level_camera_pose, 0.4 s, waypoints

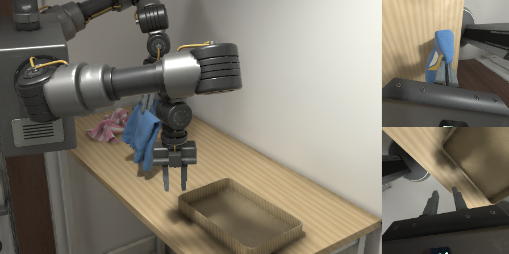R -43 726 1249, 0 100 0, 100 0 6, 34. L -144 639 1578, -22 97 -9, -91 -24 -34, 4. Base. Camera 867, 0 41 91, 100 0 0
R489681562500600500600500506034 L464660644478597491409476466004 B500500500

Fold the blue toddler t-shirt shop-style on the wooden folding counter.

L464658644477597492409476466000
